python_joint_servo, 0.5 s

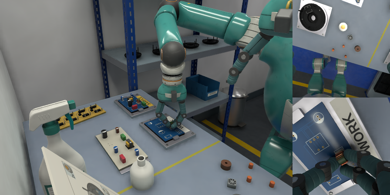R joints -36 105 53 131 -87 72 90, 339 -371 40, 0 0 -100, -71 70 0, 2, tips 0 -11 145, 12 11 147, -12 5 145. L joints 145 32 -75 82 -64 98 -5, 431 -85 282, 0 0 -100, 0 -100 0, 126, tips 0 75 145, 12 -74 147, -12 -74 147. Torso joints 355. Camera 828 -15 435, -65 -62 -44, -68 73 -3
right.servo_j([-0.633, 1.833, 0.934, 2.284, -1.520, 1.248, 1.567])
right.gripper.move(0.002)
right.move_thumb(0.000, -0.011, 0.145)
right.move_index(0.012, 0.011, 0.147)
right.move_middle(-0.012, 0.005, 0.145)
left.servo_j([2.524, 0.553, -1.308, 1.430, -1.115, 1.718, -0.090])
left.gripper.move(0.126)
left.move_thumb(0.000, 0.075, 0.145)
left.move_index(0.012, -0.074, 0.147)
left.move_middle(-0.012, -0.074, 0.147)
torso.move(0.355)

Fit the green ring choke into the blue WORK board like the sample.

right.servo_j([-0.636, 1.837, 0.926, 2.283, -1.527, 1.239, 1.569])
right.gripper.move(0.000)
right.move_thumb(0.000, -0.009, 0.144)
right.move_index(0.012, 0.005, 0.145)
right.move_middle(-0.012, 0.005, 0.146)
